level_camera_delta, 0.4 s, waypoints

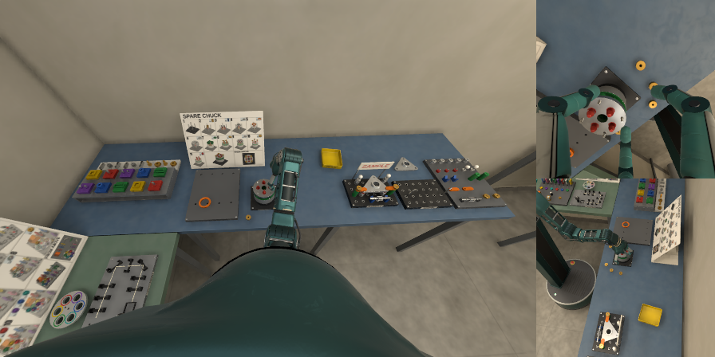R 57 695 482, 1 100 1, 28 0 -96, 85, tips 0 -51 153, 44 25 153, -44 25 153. Base. Head 8 54. Camera 836, 0 81 58, 100 0 0

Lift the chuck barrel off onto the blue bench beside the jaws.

R434510495499478501543t500478499i519511499m481511499 B500500500 E500500
